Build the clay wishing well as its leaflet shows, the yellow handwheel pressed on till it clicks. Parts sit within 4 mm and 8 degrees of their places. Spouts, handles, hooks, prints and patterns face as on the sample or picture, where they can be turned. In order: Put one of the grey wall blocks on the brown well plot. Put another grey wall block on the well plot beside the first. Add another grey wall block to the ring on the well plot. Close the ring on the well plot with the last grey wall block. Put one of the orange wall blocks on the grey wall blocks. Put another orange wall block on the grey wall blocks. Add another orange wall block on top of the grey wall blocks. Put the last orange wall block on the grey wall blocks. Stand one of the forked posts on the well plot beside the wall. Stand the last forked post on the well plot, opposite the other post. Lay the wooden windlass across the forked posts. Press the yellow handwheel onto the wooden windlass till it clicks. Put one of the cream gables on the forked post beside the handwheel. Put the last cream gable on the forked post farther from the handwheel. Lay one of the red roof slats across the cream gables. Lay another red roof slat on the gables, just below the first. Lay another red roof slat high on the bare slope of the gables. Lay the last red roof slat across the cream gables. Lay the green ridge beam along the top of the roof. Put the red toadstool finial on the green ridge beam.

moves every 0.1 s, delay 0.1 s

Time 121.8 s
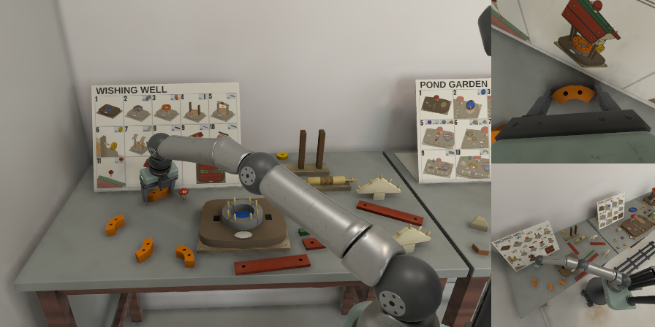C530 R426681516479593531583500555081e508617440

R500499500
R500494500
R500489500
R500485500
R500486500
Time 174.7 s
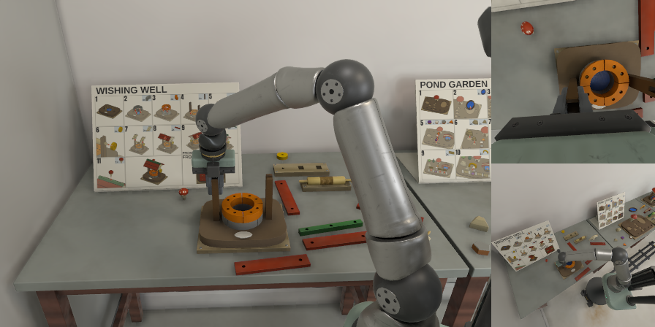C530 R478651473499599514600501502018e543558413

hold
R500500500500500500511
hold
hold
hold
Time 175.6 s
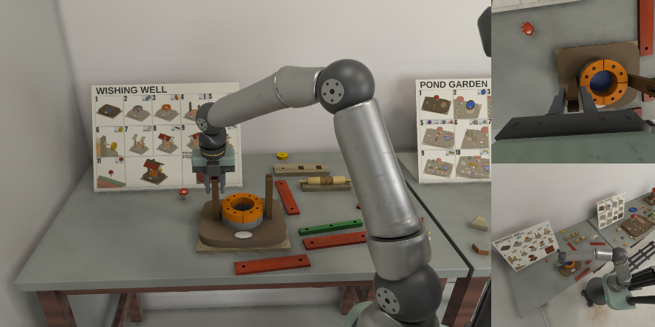C530 R478650473499599514600501502029e544557412

R500467498500499499500
R500466498
R503473501499496499518
R510482506499493499500
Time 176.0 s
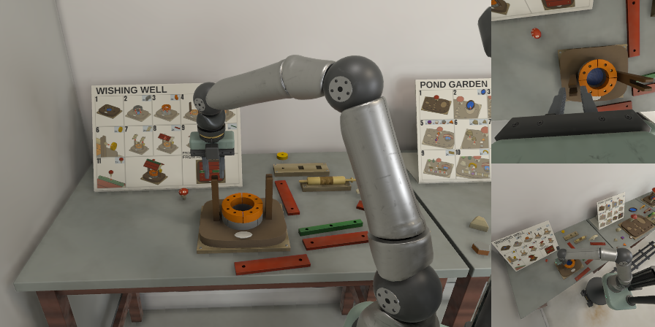C530 R478636472500599514600500503029e546555408

R519490512499489499500
R528495517499485499500
R534497521499483498500
R536499523499483498500
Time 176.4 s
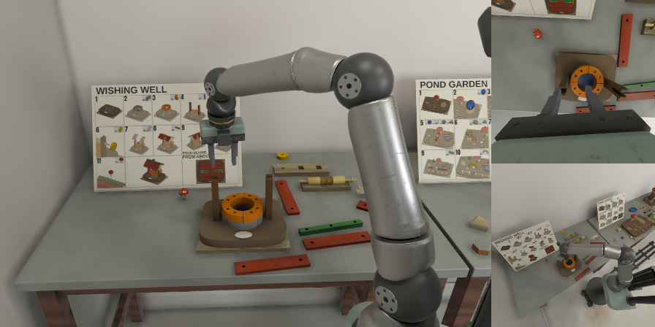C530 R486630477499599512598499520047e550553408

R536500524499482498500
R537500524498482497500e515501510
R537500524498482497500e515502511
R537500524499482498500
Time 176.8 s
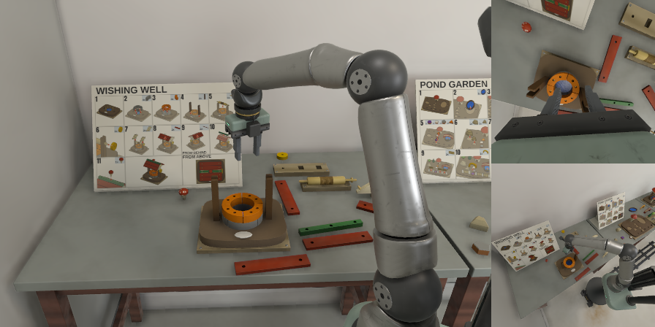C530 R503630487499600510589496546047e557553411

R537500523499482499500
R537500523499482498500
R537501524499482498500
R537502524498482499500
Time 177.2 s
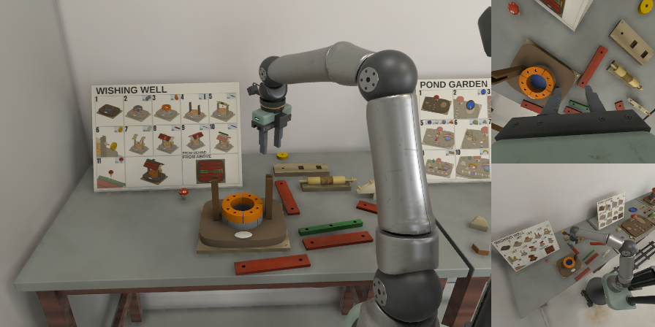C530 R520630498499600508573495568047e563554415

R538506523498482499500
R537511523499482498500
R536517523499482498500
R536524523499482499500
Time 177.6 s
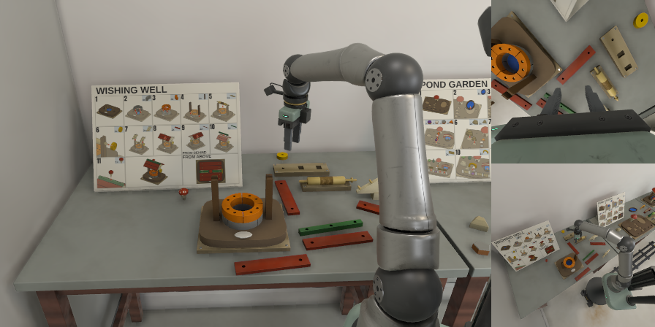C530 R537632508500600505551496586047e568557422

R535530523499483500500
R533534521499484499500e518517523
R531536521499484499500
R531536520499484500500
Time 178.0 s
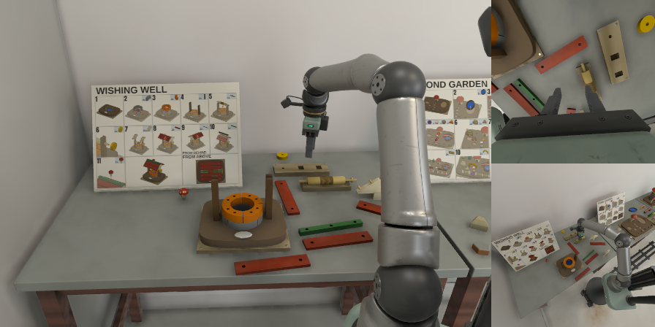C530 R552645518500600502526498596047e576564432

R529534518499486500500
R526529516499488499500
R520522512500491499500
R512514508500494500500
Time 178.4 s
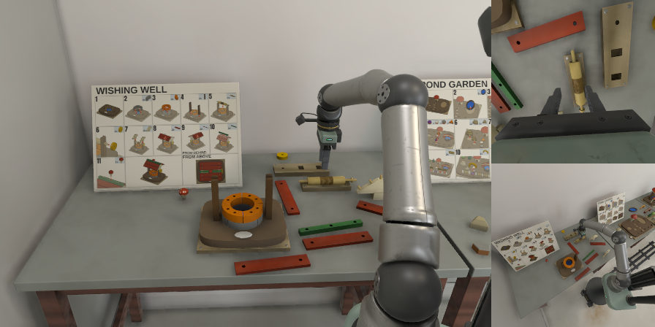C530 R566660526500600500504500600047e582573441

R506507504500497500500
R502503501
hold
hold
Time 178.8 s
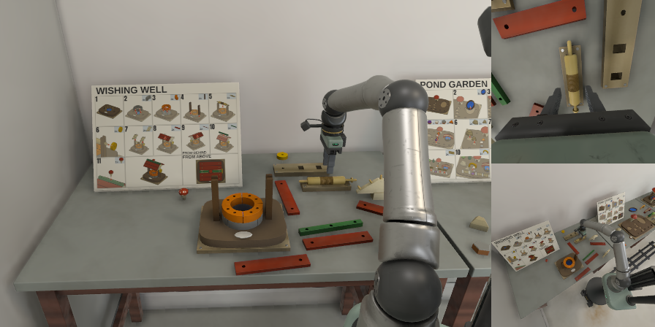C530 R569665528500600500498500600047e584576444

hold
R499504501
R499509501
R499517500
R500522499
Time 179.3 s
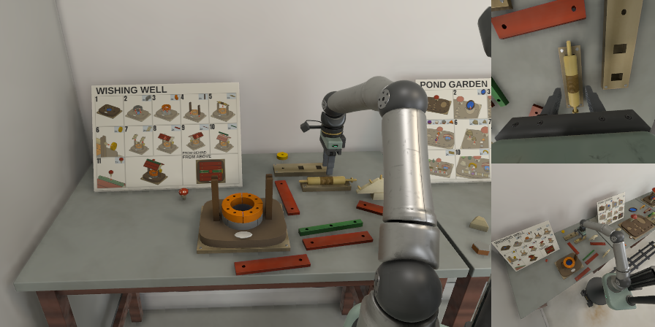C530 R569666528500600500499500600047e584577444

R500523500
R500520501
R499514500
R500509500
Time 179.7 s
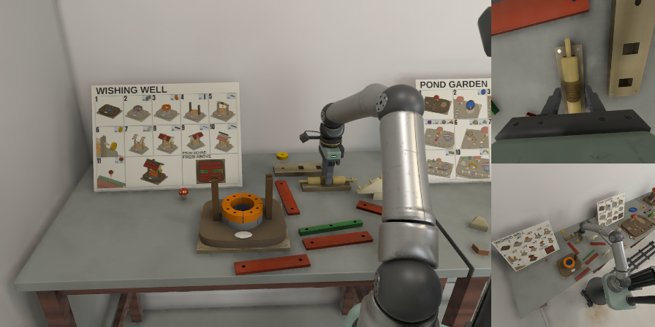C530 R569676528500600500499500600047e584580447

R500504500
hold
hold
R500500500500500500470
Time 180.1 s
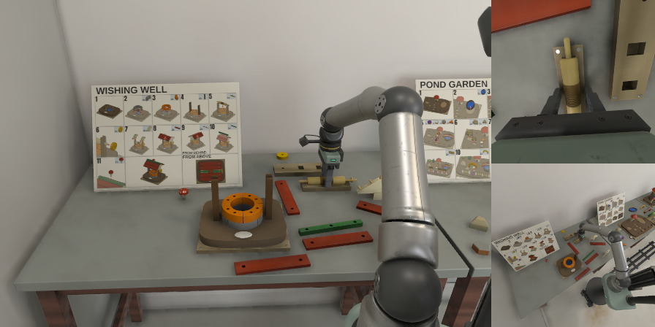C530 R569678528500600500499500600047e584581448

hold
hold
hold
R500498500
R500495500
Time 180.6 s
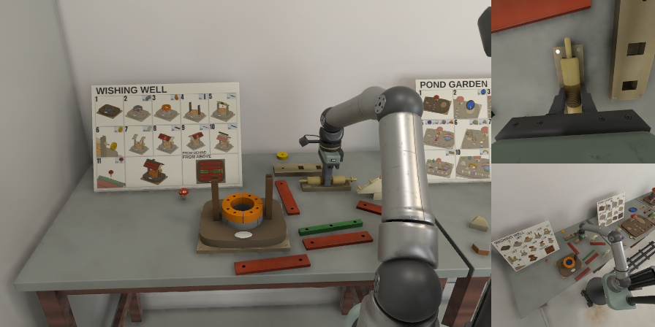C530 R569678528500600500499500600027e584581448

R500490500
R500485500
R500484500
R500488500
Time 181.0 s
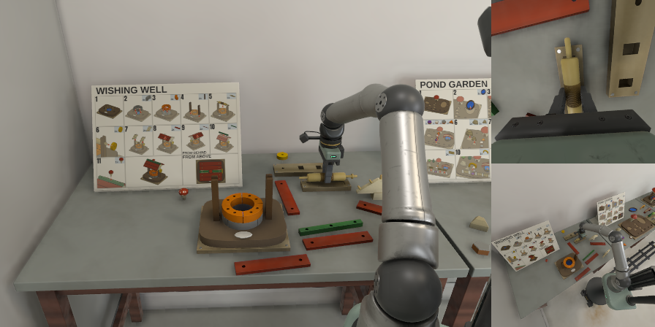C530 R569674528500600500499500600027e584579446

R500493500
hold
hold
hold
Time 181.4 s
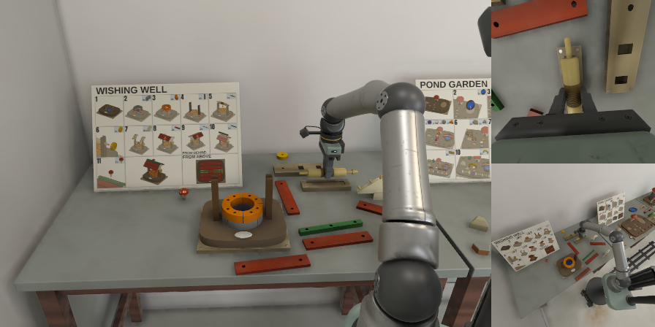C530 R569671528500600500499500600027e584578445

R497495498
R494489495
R488479489
R482470485
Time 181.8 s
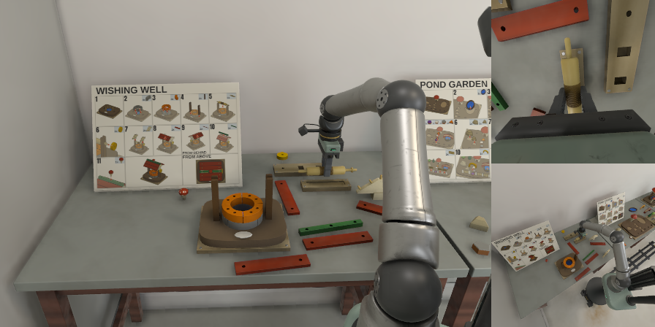C530 R567667526500600500499500600027e583577444

R478463482
R476459481
R475458480
R474459479
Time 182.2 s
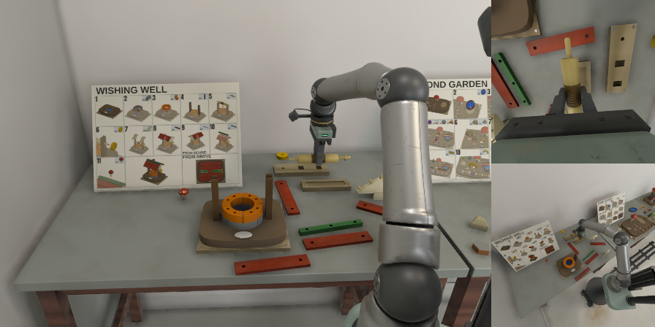C530 R557650518500600500499500600027e579567435

R471462477e492484479
R469467475
R465475472
R461483469
